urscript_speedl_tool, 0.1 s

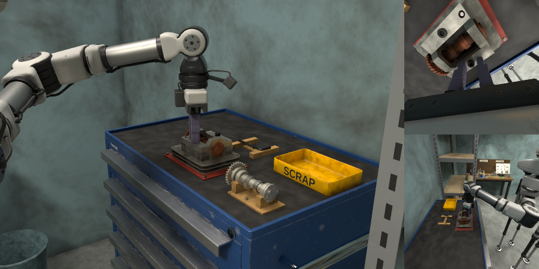R -20 320 926, 0 100 -1, 14 -1 -99, 22. Base. Camera 1357, 0 32 95, 100 1 0

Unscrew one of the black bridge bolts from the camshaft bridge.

speedl(in_tool([0.000, 0.000, 0.000, 0.00, 0.00, 0.00]), a=5)
rq_move(255)
set_base([0.000, 0.000, 0.00])
